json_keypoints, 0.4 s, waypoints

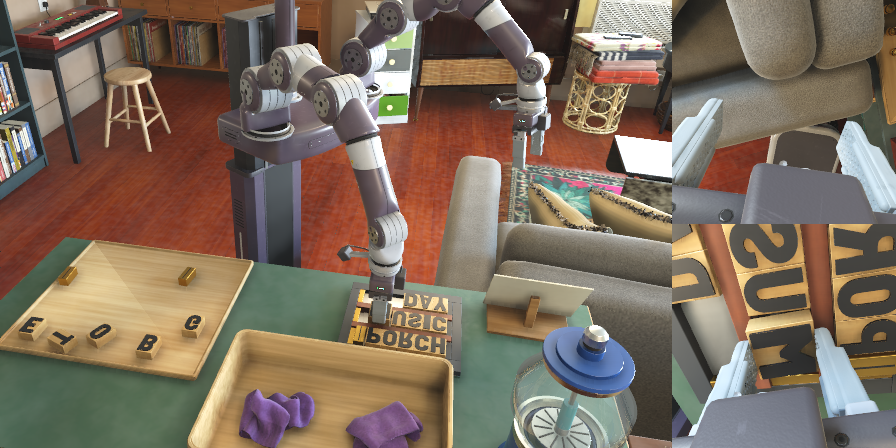R 505 -289 53, -5 9 -99, 48 -87 -11, 49. L 569 235 258, 15 0 -99, 0 -100 0, 94. Base. Camera 1038 -1120 895, -53 66 -54, 77 64 3
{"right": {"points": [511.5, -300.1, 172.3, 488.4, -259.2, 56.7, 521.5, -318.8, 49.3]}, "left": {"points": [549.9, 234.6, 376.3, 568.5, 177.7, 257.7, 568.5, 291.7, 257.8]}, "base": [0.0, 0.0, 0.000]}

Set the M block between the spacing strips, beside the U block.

{"right": {"points": [505.9, -288.3, 159.7, 491.0, -261.5, 40.0, 519.8, -313.1, 39.5]}, "left": {"points": [550.6, 234.4, 375.9, 569.2, 177.5, 257.2, 569.2, 291.5, 257.4]}, "base": [0.2, 0.1, 0.000]}
